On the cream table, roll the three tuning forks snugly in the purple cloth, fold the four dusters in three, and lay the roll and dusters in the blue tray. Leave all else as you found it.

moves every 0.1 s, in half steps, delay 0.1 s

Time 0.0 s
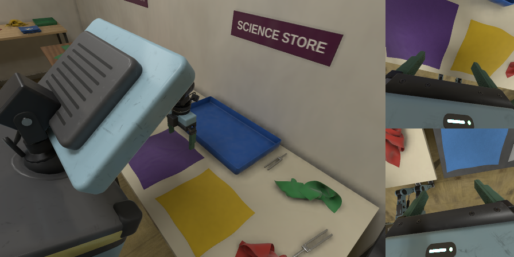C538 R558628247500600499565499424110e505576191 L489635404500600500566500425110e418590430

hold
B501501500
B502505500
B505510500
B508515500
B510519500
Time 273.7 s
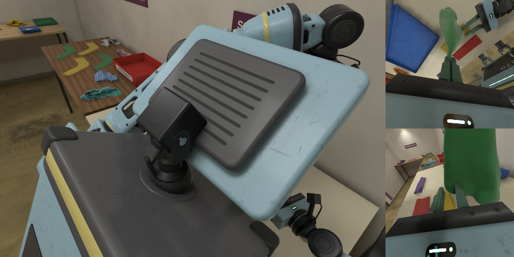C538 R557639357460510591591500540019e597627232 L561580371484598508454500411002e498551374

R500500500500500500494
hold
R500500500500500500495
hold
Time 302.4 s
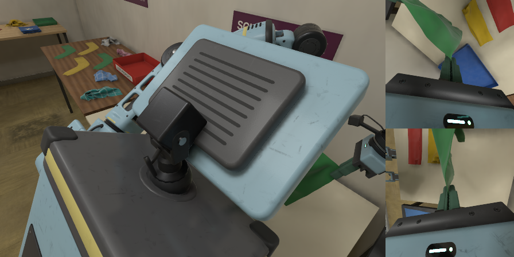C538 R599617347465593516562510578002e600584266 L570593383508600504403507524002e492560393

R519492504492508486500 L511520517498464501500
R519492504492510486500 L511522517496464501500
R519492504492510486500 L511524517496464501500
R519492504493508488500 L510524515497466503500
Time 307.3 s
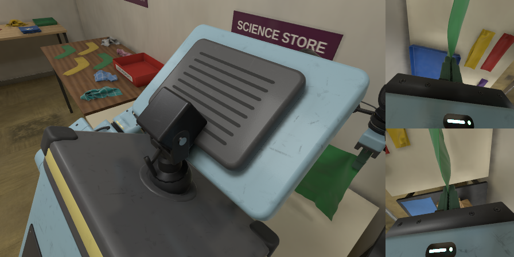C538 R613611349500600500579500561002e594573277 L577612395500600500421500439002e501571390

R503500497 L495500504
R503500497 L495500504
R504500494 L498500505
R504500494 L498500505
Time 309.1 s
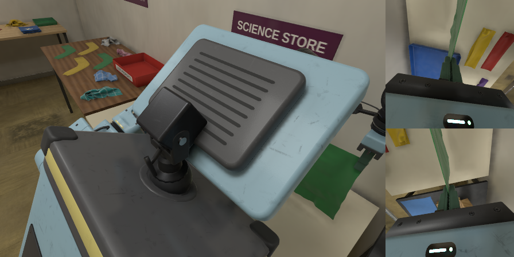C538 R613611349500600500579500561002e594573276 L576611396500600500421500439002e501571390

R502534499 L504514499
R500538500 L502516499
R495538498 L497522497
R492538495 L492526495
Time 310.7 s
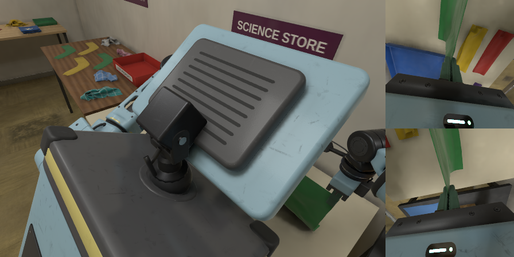C538 R596635335500600500579500561002e601582258 L560629383500600500421500439002e486572406

R492508495 L492506495
hold
hold
hold
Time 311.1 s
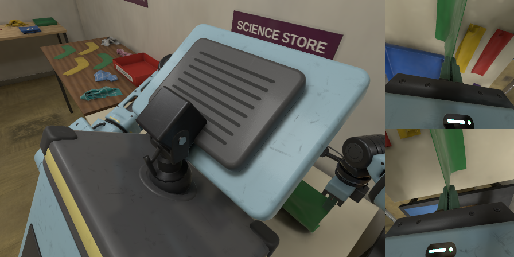C538 R595636334500600500579500561002e601582258 L558631382500600500421500439002e486572407

hold
hold
hold
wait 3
R493504494500498500500 L491506493498498501500
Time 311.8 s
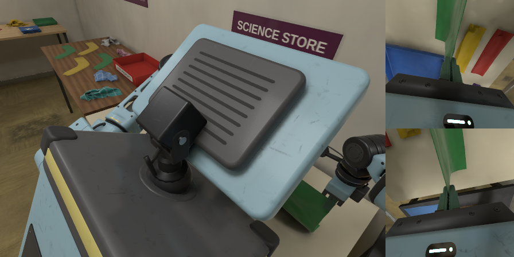C538 R595636334500600500579500561002e601582258 L558631382500600500421500439002e486572407

R488508490 L482514486498496501500
R490512491500498500500 L482520486500496500500
R496516495500498500500 L490524491500496500500
R507528506 L506532504
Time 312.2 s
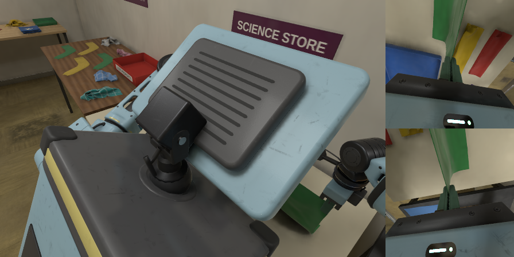C538 R593638333500600500578500563002e601583256 L555635379500600500423500436002e484573408

R519536516 L519536516
R525538520 L525538520
R525536520 L526536522e517518494
R526536522e500512522 L526534522
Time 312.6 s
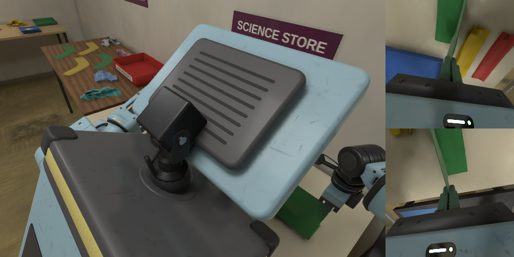C538 R597646336500600500578500563002e602588260 L560643383499600499423499436002e488578408

R528536522 L528534522
R528534523 L528534522
R528536522 L528536522
R528532522 L528532522501500497500
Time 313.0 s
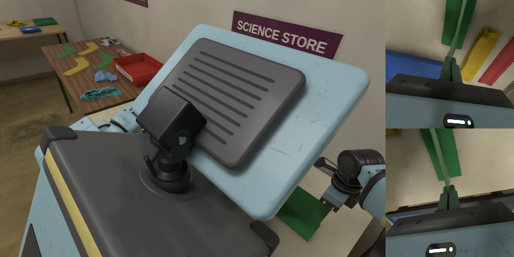C538 R604655342500600500578500563002e601591265 L566651388499600499423499436002e492583406

R525530520 L525530520
R522526519 L522528519
R519524516 L521524516
R516518513 L516520513
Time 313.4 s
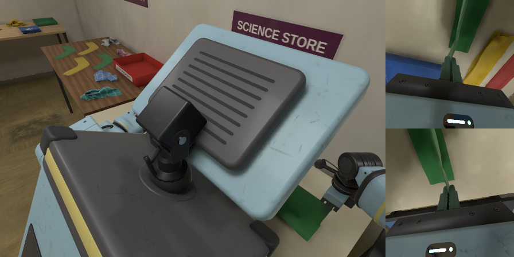C538 R608660345500600500578500563002e601595270 L570656392500600499423500436002e495589404

R512514510 L512514510
R507508506
hold
hold
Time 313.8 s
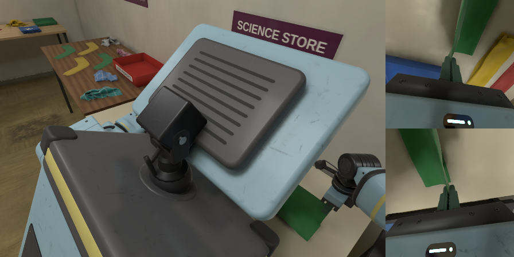C538 R610662347500600500578500563002e601596271 L572658393500600500423500436002e497590403

hold
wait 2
R497506497503500497500 L497506497503500497500
R491512493504498494500 L490512491504500494500
R487516488507498491500 L484518487508500493500e484488515
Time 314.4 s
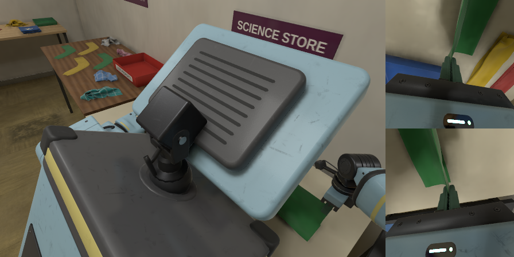C538 R609663346502600502577497563002e601596269 L571659392502600502423503436002e495590405

R485518489508500488500e505496474 L481522484509500490500e482486515
R486520486510500488500e504492473 L478524483510500488500e480486514
R485518489512500487500e504498473 L479522484510500488500
R483522485512500487500 L476526483510500488500
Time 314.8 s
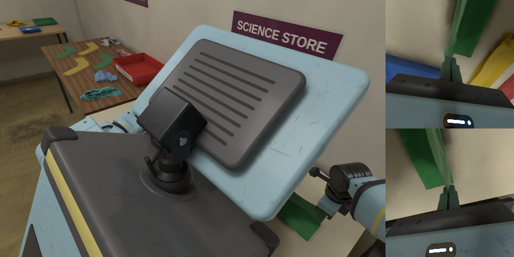C538 R606667343510599508577487563002e602596263 L567663389510599508423513437002e492587408

R483522485511500485500 L476526483511500485500
R482522486513500484500 L476528481513502482500
R482520487514500482500 L476528481514500482500
R484518487514498482500 L478526483515500483500
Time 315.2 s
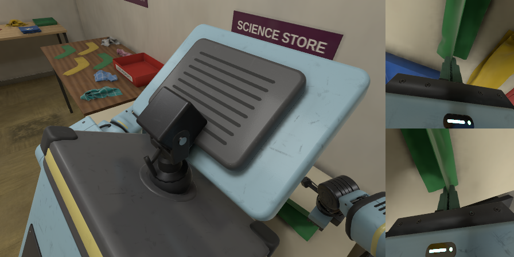C538 R603671341522596517574472561002e603598258 L563669385521596517425528439002e489585410

R487516488515498483500 L481524484513500484500
R488516492515500483500 L482522486513500484500
R491514493514500482500 L485520489513500484500
R492512495513500482500 L488518492510500488500
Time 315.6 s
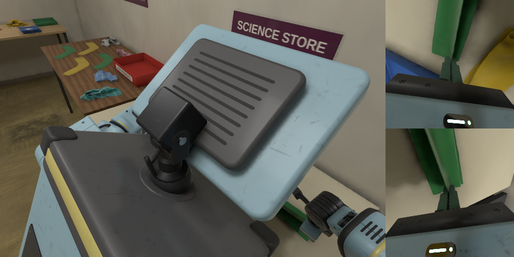C538 R600675338534590528569456557002e603601254 L559674382533590527430543443002e489586409

R494508496512500487500 L491514493507500491500
L494508496504500494500
R499502498503500497500
R500500500e500494504
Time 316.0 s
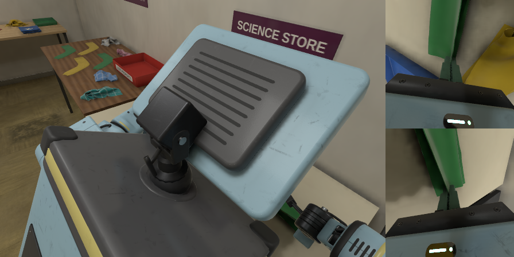C538 R599676338541585534565447554002e603603252 L557676381539587532433550445002e490588409

hold
hold
hold
R499500498498500501510 L500498500500500500510
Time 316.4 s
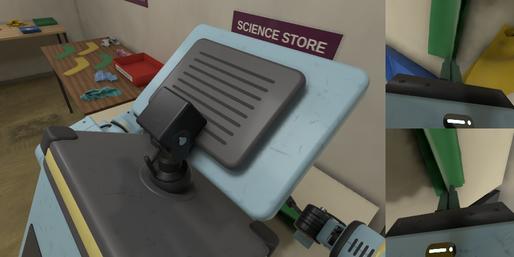C538 R599676338542584534565447554002e603602253 L557676381538587531433550445002e489588409

R499500498498500501507 L499498498500500500507
R497500497 L497500497
R497500497 L496500495
R496500495501502502505 L497500497500500500504
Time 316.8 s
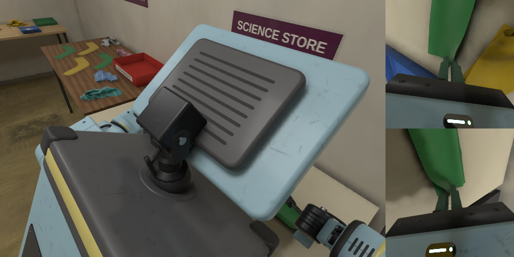C538 R598676337541585533565447554008e603602253 L557676381538587531433550445008e489588409

R494500496501502502510 L497498497502502499508e504492494
R494502496 L497498497
R495500498500500500504 L497498497500500500504
L495500498
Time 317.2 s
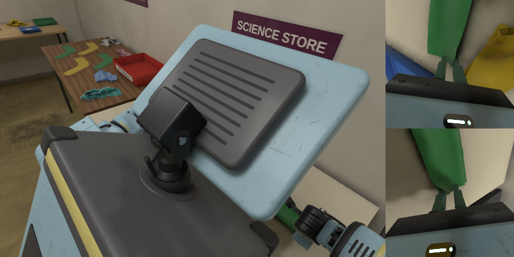C538 R597676336541585533566448554022e603603252 L556676380539586532433550446020e490586409

R497500499
hold
hold
hold
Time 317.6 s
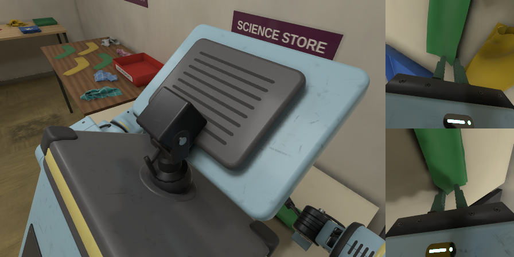C538 R597676336541585533566448554022e603603252 L556676379539587532433550446020e490586409

R492490490496500506503 L492492497497500503503
R487478482493498509505 L487482494494500507505
R486466480490498512500 L486472497491500510500
R487462483487500516500 L490466502490500512500
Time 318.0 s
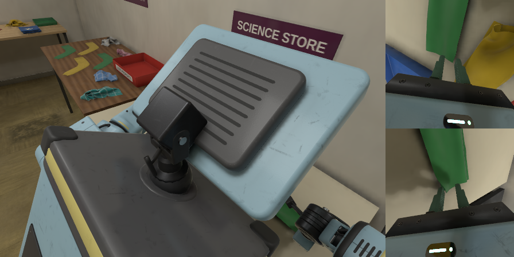C538 R595672333535589529569454556027e603599250 L553672379535589528431545444025e487584410

R488454492484500519500 L491456505487500518500
R490446495483500522500 L493446509484500521503
R490442497483500522500 L491442510483500522500
R492444497483500522503e496464512 L491442510483500522500e483488506
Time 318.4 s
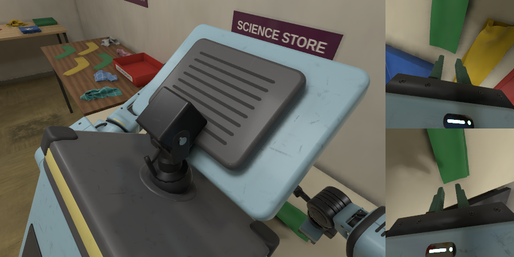C538 R592661331521596518574472561027e603593250 L551662381522596518425528440028e482578412

R493452498484500519500 L494448507484500519500e486484503
R496462500488500513500 L496458506486500514500e491484499
R498480501492500507500 L499476503493500509500
L500492500497500503503
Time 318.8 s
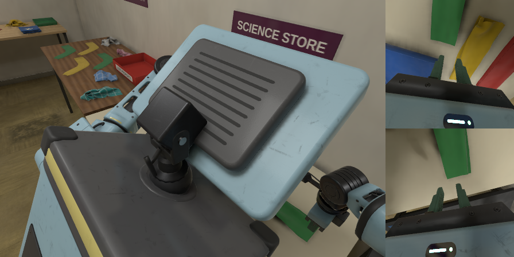C538 R591653331511599509576486563030e602588252 L550653382511599509423514438028e480575412

L500500500500500500500
R500500500
hold
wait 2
B500502500
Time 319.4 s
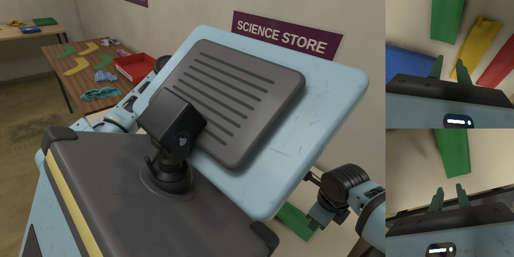C538 R591653331511599509576486563030e602588253 L550653382511599508423514438031e480575412

B500504500
B500507500
B500509500
B500511500
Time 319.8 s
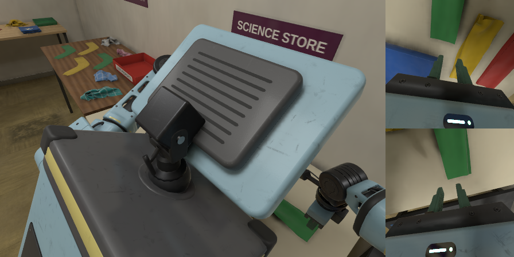C538 R590653333511599509576486563030e600588254 L549653383511599509423514438031e478575414

B500513500
B500515500
B500517500
B500519501
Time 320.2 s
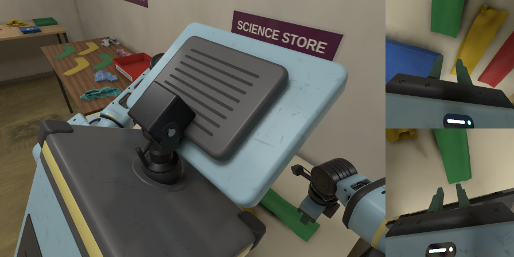C538 R586653337511599509576486563030e596588259 L545653388511599509423514438031e474575419

B501521501
B501523500
L500500500 B500525500
B500527500
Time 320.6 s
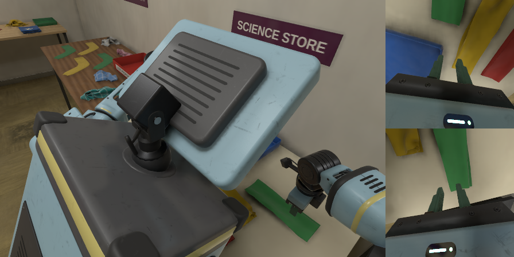C538 R580653345511599509576486563030e590588267 L539653395511599509423514438031e468575427

B500528501
B500529501
B500531500
B501533500
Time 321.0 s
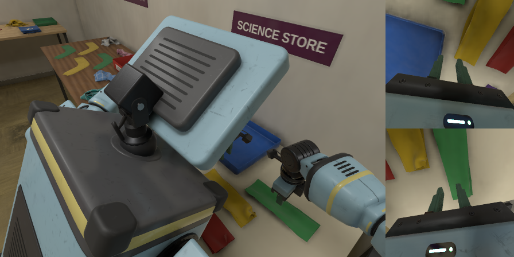C538 R571653355511599509576486563030e582588277 L530653405511599509423514438031e459575436

B501534500
B500535501
B500536501
B500537501
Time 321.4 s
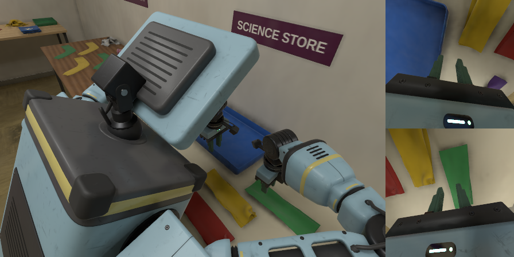C538 R562653366511599509576486563030e572588288 L521653416511599509423514437031e449575448

B501538500
B501539500
B500540500
B500540501
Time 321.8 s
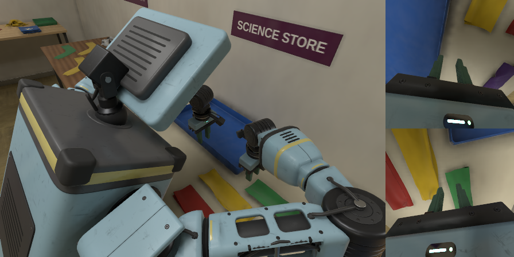C538 R552653378511599509576486563030e561588301 L510653428511599509423514437031e438575461

B500541501
B501541501
B501541500
B500541500
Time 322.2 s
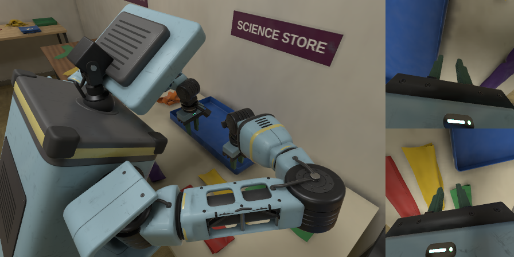C538 R540653392511599509576486564030e550588315 L498653442511599509423514437031e426575474

B500541500
B500541501
B501541501
B501540501
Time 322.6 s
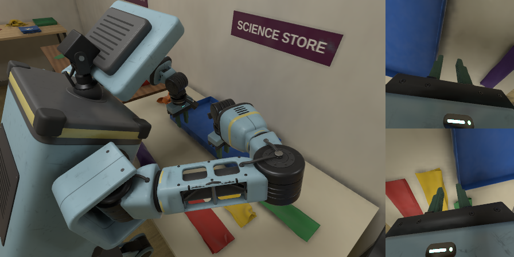C538 R527653407511599509576486564030e538588329 L485653457511599509424514437031e415575487

B500539500
B500539500
B500538500
B500537501
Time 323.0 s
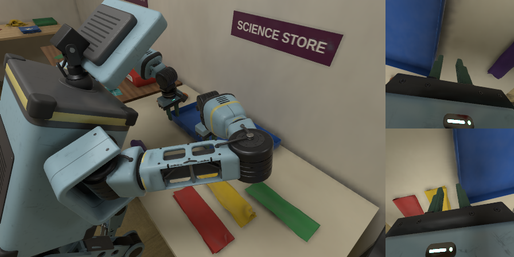C538 R517653418511599509576486564030e527588341 L475653468511599509424514437031e403575500

B501536501
B501535501
B500534500
B500533500
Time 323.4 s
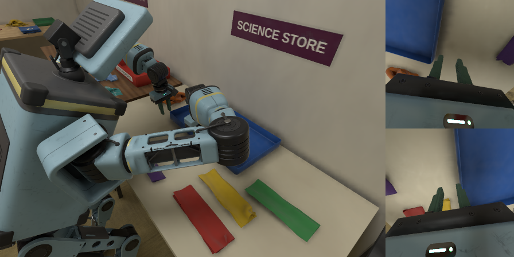C538 R507653431511599509576486564030e517588353 L465653480511599509424514437031e393575512

B500531500
B500529501
B500528501
B501527500
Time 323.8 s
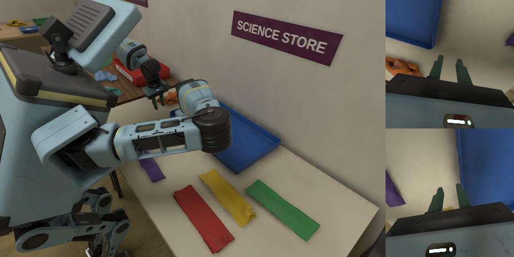C538 R498653441511599509576486564030e509588363 L456653490511599509424514437031e384575521

B501525500
B500523500
B500521500
B500519500
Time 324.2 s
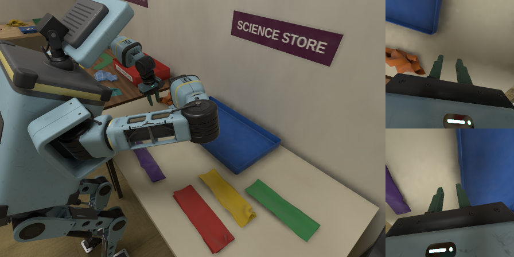C538 R491653449511599509576486564030e502588371 L449653498511599509424514437031e378575529

B500516501
B500514501
B500513500
B500511500
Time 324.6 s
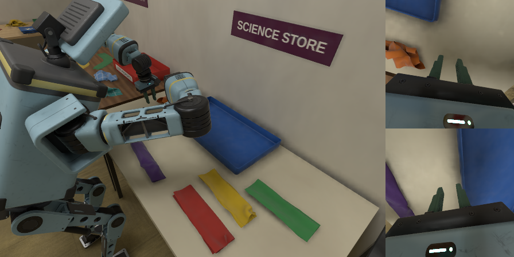C538 R486653454511599509575486564030e498588376 L444653503511599509424514437031e373575534

B500509500
B500506500
B500504500
hold
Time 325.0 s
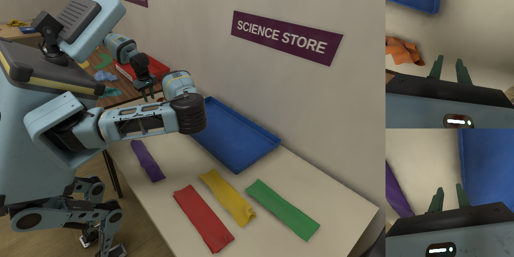C538 R484653457511599509575486564030e496588378 L442653506511599509424514437031e371575536

hold
hold
L500502504499494498500
L500504511498486494500
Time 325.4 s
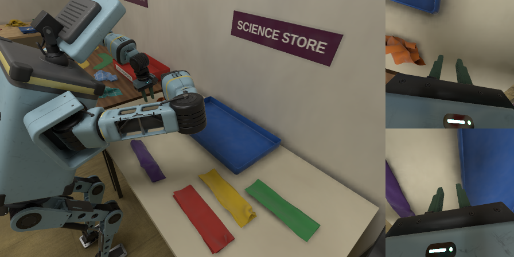C538 R484653457511599509575486564030e496588378 L442653506511599509425514435031e371575536

L499506515497480493500
L499508515497478493500
L499508515497478493500
L501508519496476491500
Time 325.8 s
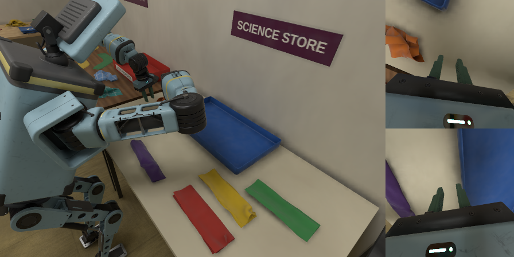C538 R484653457511599509575486564030e496588378 L442654510515598509437516424031e368576538

L500508522496472489500
L500510522496470489500e484500508
L500510522496470489500
L500510522496470489500
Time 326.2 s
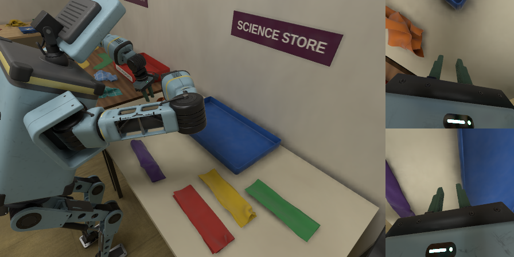C538 R484653457511599509575486564030e496588378 L442656514521597510456519412031e365577540

L499512524496468489500
L499512526496466489500
L500510523495466487500
L500510523497466486500
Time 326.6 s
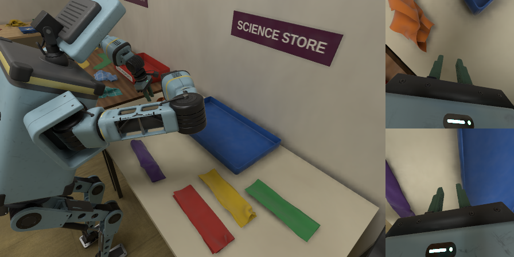C538 R484653457511599509575486564030e496588378 L442659519527595512481518404031e361579543

L499512526497466486500e488506507
L499512526495466487500e488506507
L499510526495466487500e490508506
L499510526496466489500e493510505
